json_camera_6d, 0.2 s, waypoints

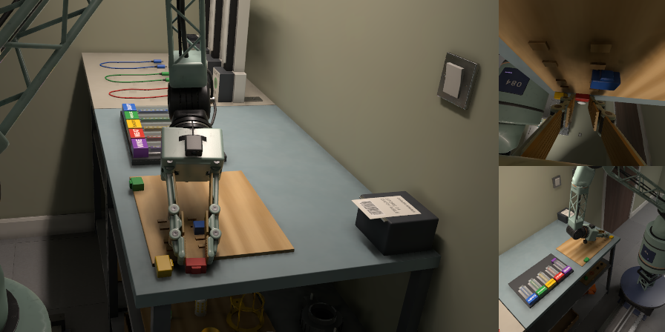R -96 146 980, 9 84 -54, 98 1 18, 35. Base. Camera 1438, 9 -91 -41
{"arm": {"position": [-0.096, 0.146, 0.980], "rotation": [-0.157, 0.548, 0.822, 0.983, 0.010, 0.182], "gripper": 0.035}, "base": [0.000, 0.000, 0.000]}

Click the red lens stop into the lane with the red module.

{"arm": {"position": [-0.096, 0.146, 0.980], "rotation": [-0.157, 0.548, 0.821, 0.983, 0.010, 0.182], "gripper": 0.000}, "base": [0.000, 0.000, 0.001]}
